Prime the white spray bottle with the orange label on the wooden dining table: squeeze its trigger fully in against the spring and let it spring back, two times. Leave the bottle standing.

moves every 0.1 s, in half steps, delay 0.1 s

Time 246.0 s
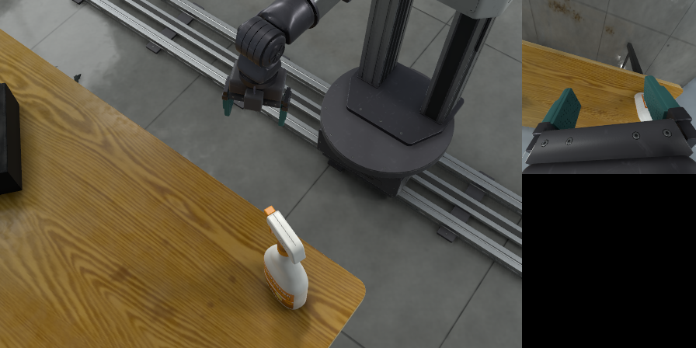C561 R496747418493600495598506482094e516699439

hold
R503500498498496501500
R506500495498490504500
R513498490496482508500
R516498485494476512500
R521496481494470515500
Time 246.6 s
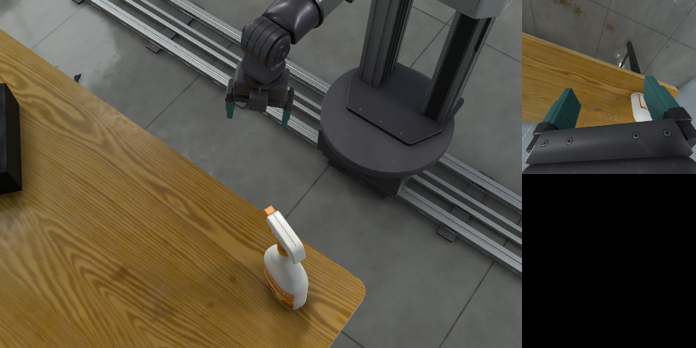C561 R497747417490599493599509489094e518699440

R524494479495464517500
R524494476495462519500
R524492476495462519500
R524492476496462521500
R521492475498462520500
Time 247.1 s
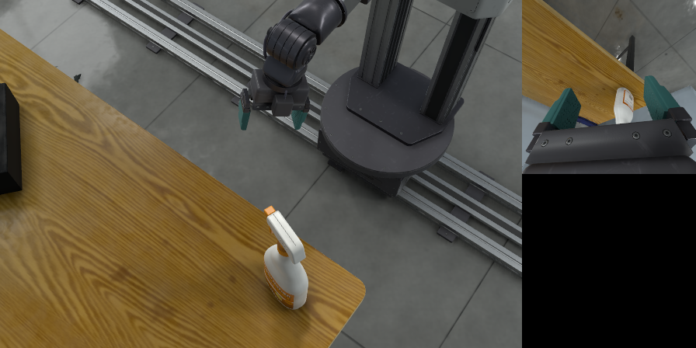C561 R502746412480597485596522515094e527699440

R521492475499462521500
R522490473499464521500
R523488474500464523500
R520488474502464522500
R520488474503464523500
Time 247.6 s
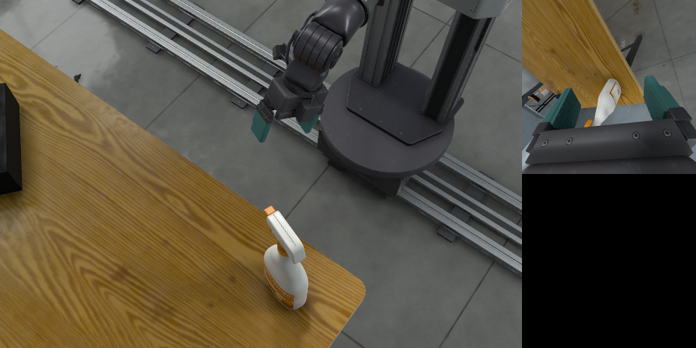C561 R508743406469592476581539543094e536699439

R519488472503466523500
R520488471505466522500
R518488471506466523500
R518486471506466523500
R518486471507466525500
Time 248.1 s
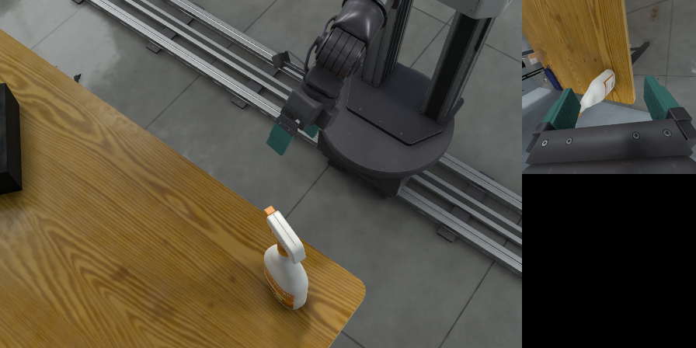C561 R513740398459585468553551567094e543699436

R518486471509466524500
R516486469509468524500
R516486469509468524500
R516486469510470525500
R515486468511470524500
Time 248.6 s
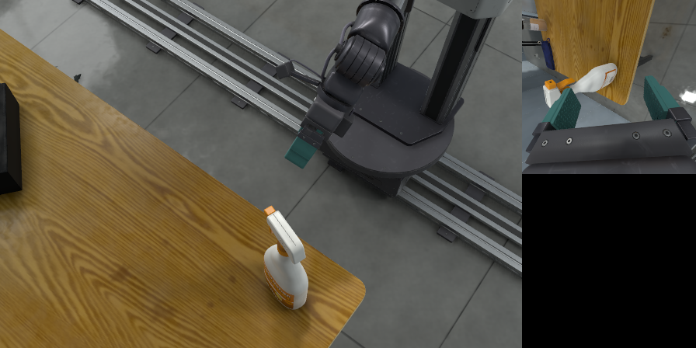C561 R516737392452579462525553581094e550699433

R514486469513470526500
R512486467513470526500
R514486469514472524500
R512488467514472524500
R514488466514472524500
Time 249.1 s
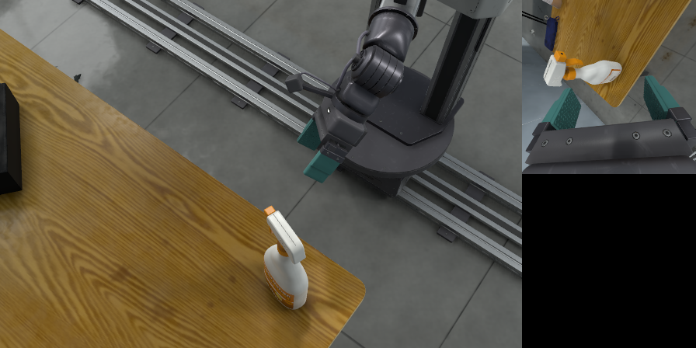C561 R520734383446573458490545589094e555699428

R513488464514472524500
R511488466517472525500
R510488464517474525500
R510490464517474525500
R510490464517474522500
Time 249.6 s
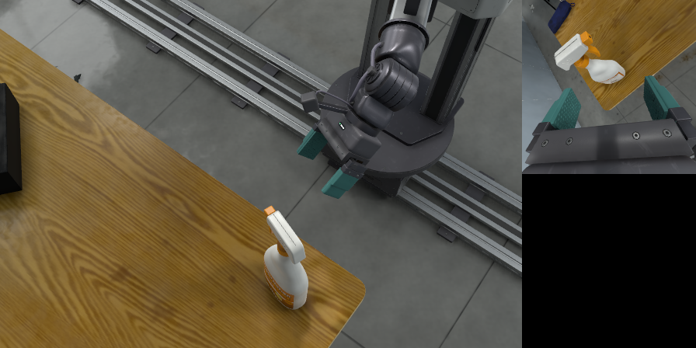C561 R523731375441567454462527588094e558699422

R510492464519474524500
R508492465519476521500
R506494469518480519500
R504496476514484514500
R504498482510488510500
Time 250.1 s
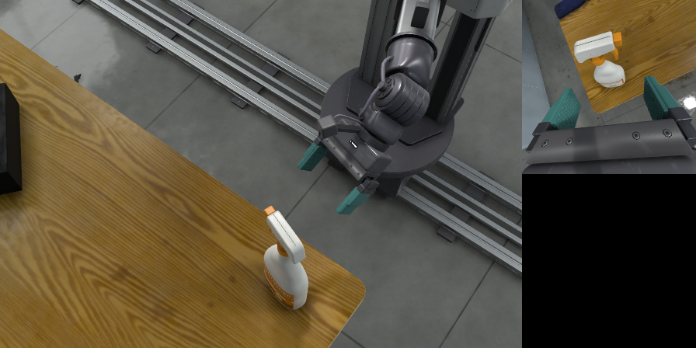C561 R525729367439563452442505581094e561698415

R503500488505492506500
R501500494502496503500
hold
hold
R500502500
R500510500e500510500
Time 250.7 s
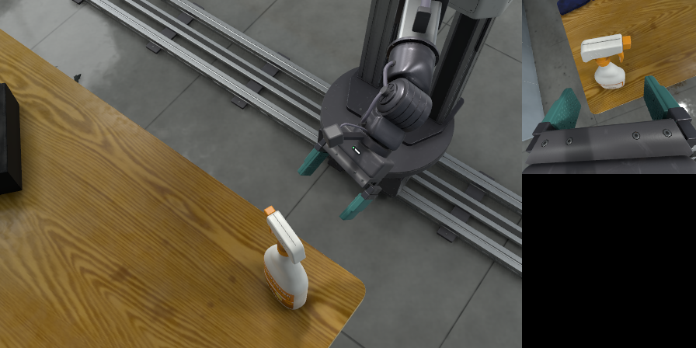C561 R525729365439563451438500578094e561699413

R500526500e500526500
R500544500e500542500
R500560500e499550498
R500564500e498552497
R500562500e499550498
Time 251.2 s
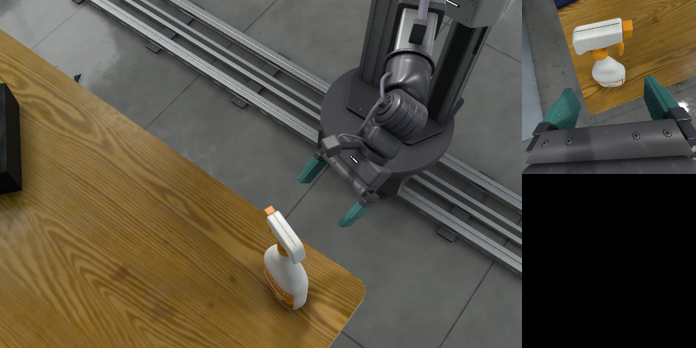C561 R525736365440563452438500578094e561705413

R500558500e500550500
R500552500e501550502
R500542500e504548502
hold
hold
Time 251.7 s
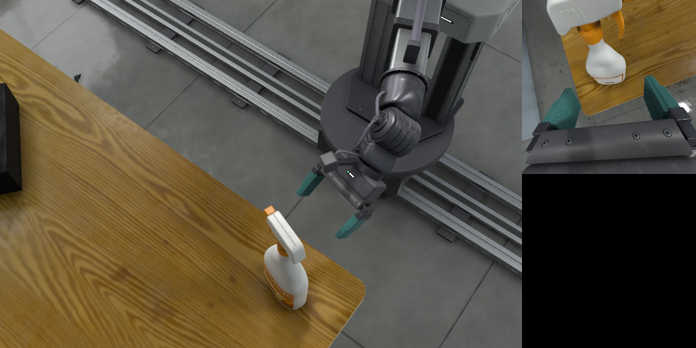C561 R525749365439563452438500578094e561718413

R500498500
hold
hold
R484502487
R468504472502502499500
R447504453
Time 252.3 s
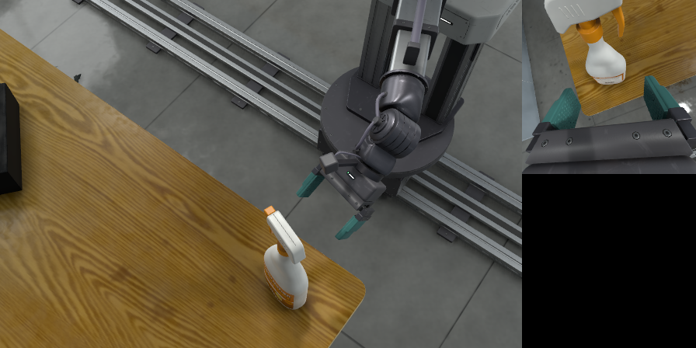C561 R525750364439563452438500578094e561719412

R435502444502502499500
R437500450
R452500462
R467500475
R477500480500500500479
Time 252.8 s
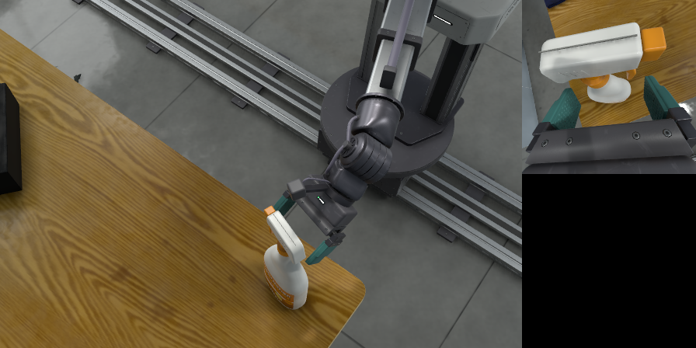C561 R512750353439564453439500579094e549719400

R486500488
R491498495
hold
R497500500
R499500498500500500460
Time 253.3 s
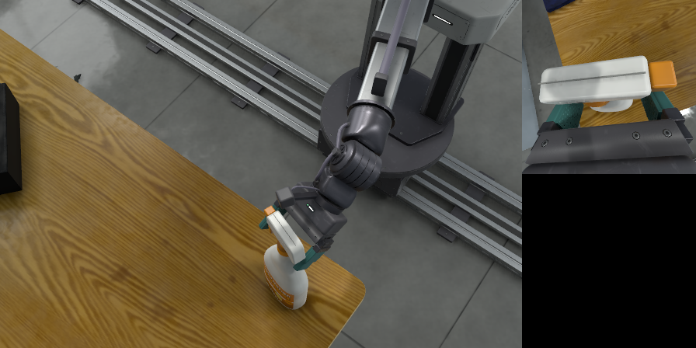C561 R508750350439564453439500579081e546719397

hold
hold
hold
hold
hold
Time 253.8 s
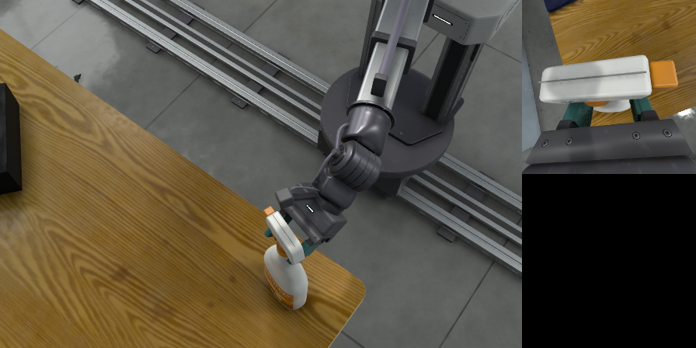C561 R508750350439564452439500579053e546719397

hold
hold
R500500503501500502521
hold
hold
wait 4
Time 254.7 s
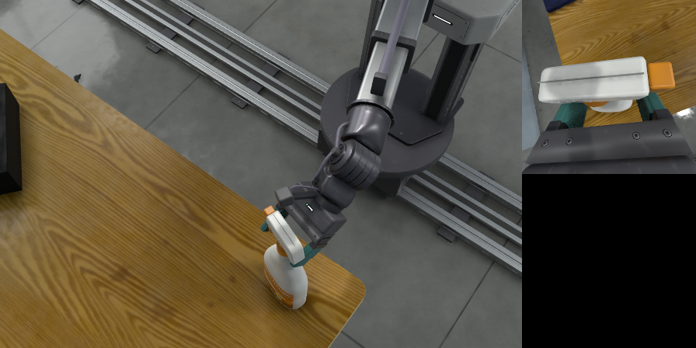C561 R508750350439564453438500579072e546719397

hold
R500500500500500500468
hold
hold
hold
hold
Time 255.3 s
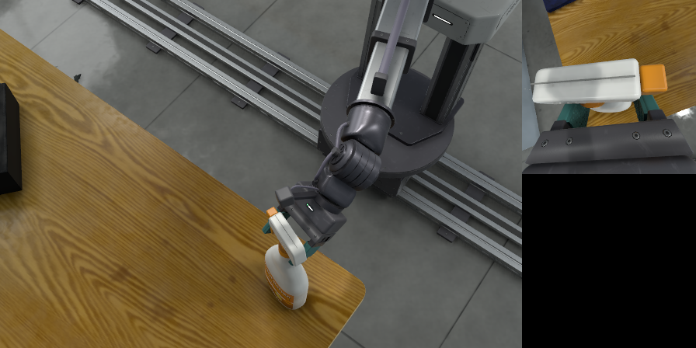C561 R508750350439564453438500579061e546719397

R500500500
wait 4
R498500501500502500540
R498500501500502500540
R500500500500500500540
R500500500501500502540
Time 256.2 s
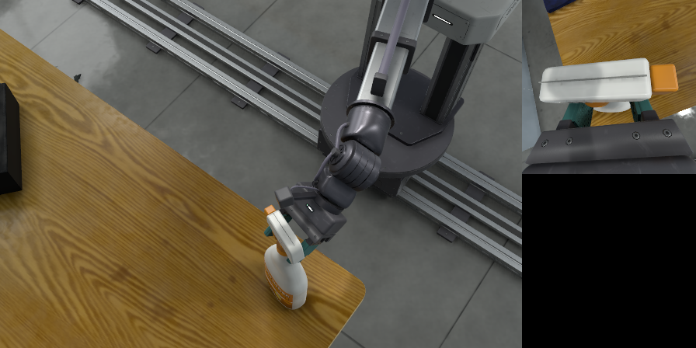C561 R508750350439564453439501579053e546719397

R500500500501500502540
R502500499500500500530
hold
R500500500
hold
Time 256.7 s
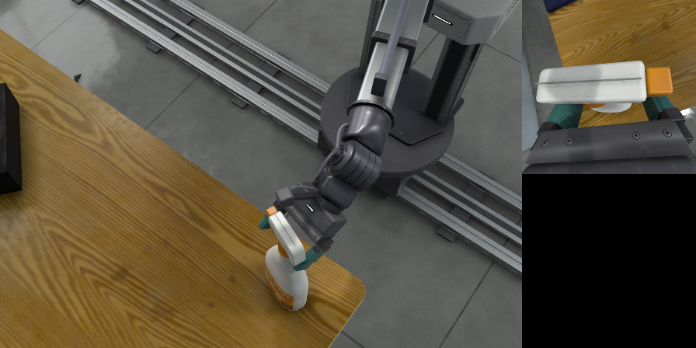C561 R508750350439564453439500579086e546719397

hold
R502500506
R507500512
R520500525
R539500536
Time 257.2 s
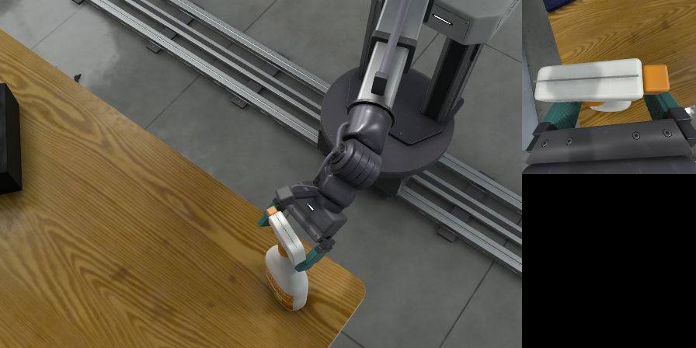C561 R508750351439564453439500579094e546719398

R559500548
R574500558
R576500560
R571500554
R555500541
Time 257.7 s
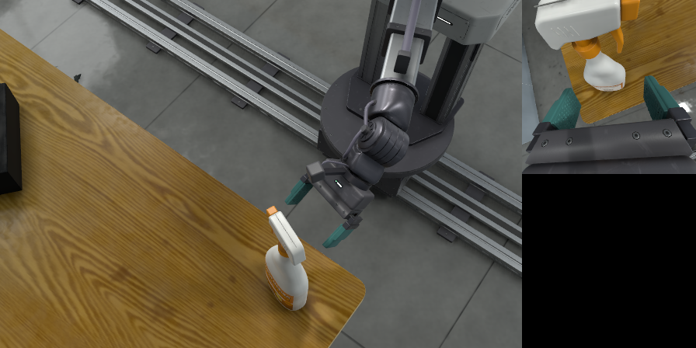C561 R522750363439564453439500579094e558719410

R540502527
R522502518
hold
hold
R500500500
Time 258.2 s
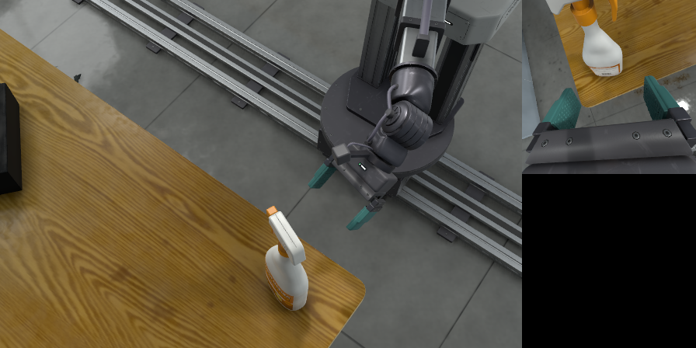C561 R531750370439564453439500579094e566719417

hold
hold
hold
hold
hold
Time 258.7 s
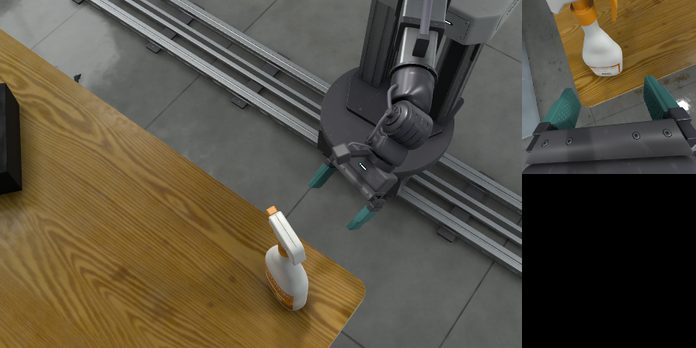C561 R531750370439564453439500579094e566719417

hold
hold
hold
hold
hold
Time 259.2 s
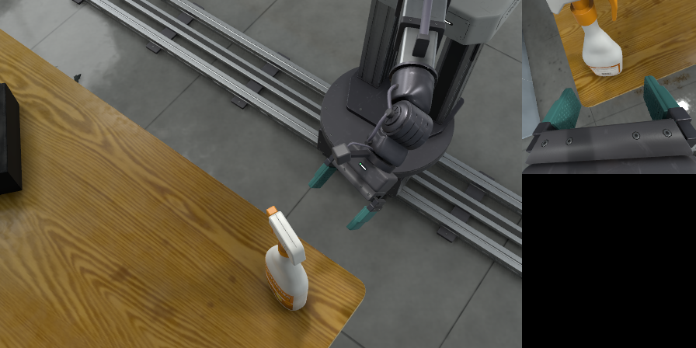C561 R531750370439564453439500579094e566719417

done
